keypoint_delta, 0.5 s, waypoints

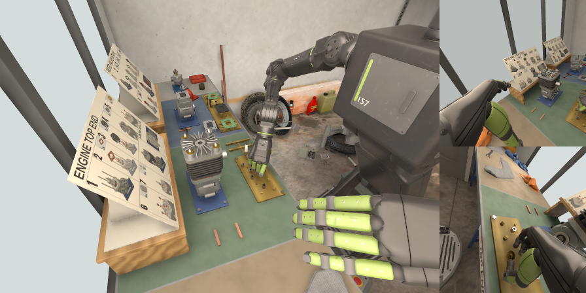R 142 606 552, 1 100 -1, -36 0 -93, 16, tips 18 25 106, 18 68 108, 6 43 74, -10 40 66, -21 39 59. L 163 264 145, -19 86 47, 96 27 -10, 96, tips 8 30 114, 22 -117 119, 4 -118 124, -14 -119 117, -38 -123 85. Base. Camera 623, -3 65 76, 100 4 0

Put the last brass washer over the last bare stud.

R500504500498499494503499507t500505500i500495500m500500500r500500500l500500500 L500500500t500500500i500500500r500500500l500499500
